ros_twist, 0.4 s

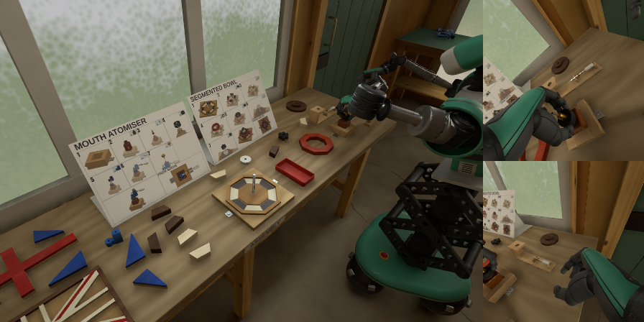R 573 -187 128, -10 64 -76, 99 15 0, 16, tips 15 26 125, 15 69 126, 6 44 74, -10 40 66, -21 39 60. L 510 61 88, 0 1 -100, -100 -2 0, 29, tips 16 -24 124, 24 -69 125, 6 -68 125, -10 -41 63, -21 -40 58. Base. Camera -19 1269 789, 56 -54 -63, -69 -73 1

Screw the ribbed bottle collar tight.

right_twist: {linear: {x: 0.000, y: 0.000, z: 0.000}, angular: {x: 0.00, y: 0.00, z: 0.00}}
right_gripper: {position: 0.015}
right_thumb: {thumb_x: 0.000, thumb_y: 0.000, thumb_z: 0.000}
right_index: {index_x: 0.000, index_y: 0.000, index_z: 0.000}
right_middle: {middle_x: 0.000, middle_y: 0.000, middle_z: 0.000}
right_ring: {ring_x: 0.000, ring_y: 0.000, ring_z: 0.000}
right_little: {little_x: 0.000, little_y: 0.000, little_z: 0.000}
left_twist: {linear: {x: -0.002, y: -0.001, z: -0.001}, angular: {x: -0.01, y: 0.01, z: -1.81}}
left_gripper: {position: 0.013}
left_thumb: {thumb_x: 0.002, thumb_y: -0.030, thumb_z: -0.017}
left_index: {index_x: -0.001, index_y: 0.016, index_z: -0.006}
left_middle: {middle_x: -0.002, middle_y: 0.014, middle_z: -0.007}
left_ring: {ring_x: 0.000, ring_y: 0.000, ring_z: -0.010}
left_little: {little_x: 0.000, little_y: 0.000, little_z: -0.007}
cmd_vel: {linear: {x: 0.000, y: 0.000}, angular: {z: 0.000}}
